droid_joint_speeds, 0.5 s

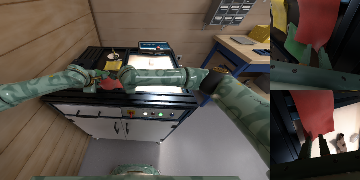R joints 89 10 -91 98 76 -107 35, 547 20 936, 61 0 -79, 79 -2 61, 20. L joints 78 53 -79 118 68 -89 3, 554 226 933, 61 -1 -80, -80 2 -61, 20. Torso joints 293. Base. Head 0 49. Camera 162 0 1326, 66 0 -75, 0 -100 0

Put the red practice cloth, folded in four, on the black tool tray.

[0.13, 0.01, 0.04, 0.18, 0.23, -0.20, 0.19, 0.79, 0.12, 0.07, 0.05, 0.18, 0.21, -0.19, 0.10, 0.79, 0.000, 0.000, 0.000, 0.000, 0.00, 0.00]
